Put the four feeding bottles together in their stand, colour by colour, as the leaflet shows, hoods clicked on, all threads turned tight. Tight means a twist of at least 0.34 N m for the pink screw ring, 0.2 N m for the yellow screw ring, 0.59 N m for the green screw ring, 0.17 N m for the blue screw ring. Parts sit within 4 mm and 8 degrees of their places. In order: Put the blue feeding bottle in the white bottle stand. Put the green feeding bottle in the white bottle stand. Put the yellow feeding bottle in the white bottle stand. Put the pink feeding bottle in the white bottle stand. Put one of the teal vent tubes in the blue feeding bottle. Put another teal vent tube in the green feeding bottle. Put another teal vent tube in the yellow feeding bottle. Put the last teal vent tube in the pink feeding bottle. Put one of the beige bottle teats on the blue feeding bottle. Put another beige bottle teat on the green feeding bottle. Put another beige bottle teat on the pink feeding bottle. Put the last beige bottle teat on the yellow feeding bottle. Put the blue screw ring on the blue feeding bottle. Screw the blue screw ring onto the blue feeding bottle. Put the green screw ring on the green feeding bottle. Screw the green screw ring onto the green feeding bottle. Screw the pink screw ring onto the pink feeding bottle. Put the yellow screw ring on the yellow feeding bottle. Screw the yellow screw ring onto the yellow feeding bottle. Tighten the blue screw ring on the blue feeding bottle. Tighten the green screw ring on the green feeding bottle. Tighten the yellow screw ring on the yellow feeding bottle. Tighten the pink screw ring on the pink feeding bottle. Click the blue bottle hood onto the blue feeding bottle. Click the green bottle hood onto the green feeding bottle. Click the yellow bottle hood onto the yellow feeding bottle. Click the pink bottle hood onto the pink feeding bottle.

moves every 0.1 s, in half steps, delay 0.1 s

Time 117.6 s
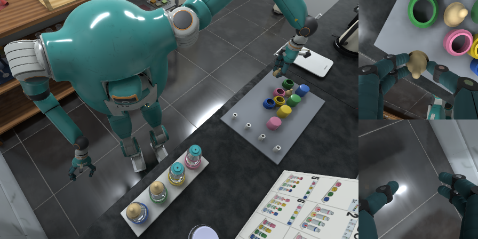C559 R373768318479586454409465476061t500461645i512539646m488539646e351663382 L623661411500600500478500402024t500520645i512479646m488479647e566566445

L421448411e486486508
L419454407e496490500
L417466407e506496490
L415480405e518504480
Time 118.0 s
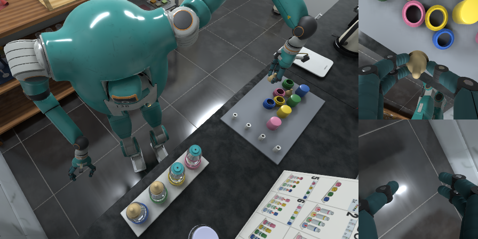C559 R373768318479586454409465476061t500461645i512539646m488539646e351663382 L605650391501600501478501402024t500520645i512479646m488480647e565564445

L411488403
L409488403498500502500
L407490405
L407490409
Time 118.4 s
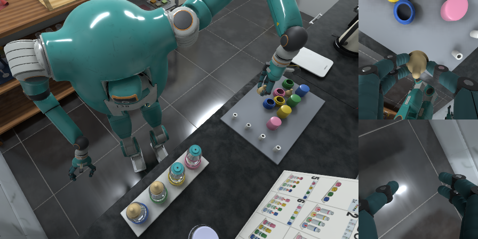C559 R373768318479586454409465476061t500461645i512539646m488539646e351663382 L589647372501600500478501402024t500520645i512479646m488480646e570565440

L407490409
L405488409
L403488411
L401488413500500502500
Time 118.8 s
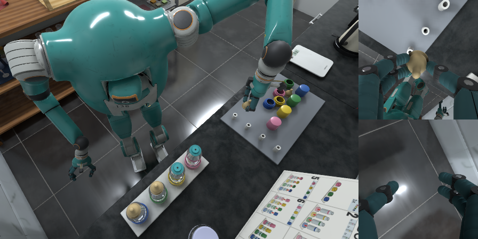C559 R373768318479586454409465476061t500461645i512539646m488539646e351663382 L569644351501600500478501402024t500520645i512479646m488480646e581572423

L401490413e525536370
L401490415500498502500e511530364
L399488415e497524362
L397490417500500502500e479522358
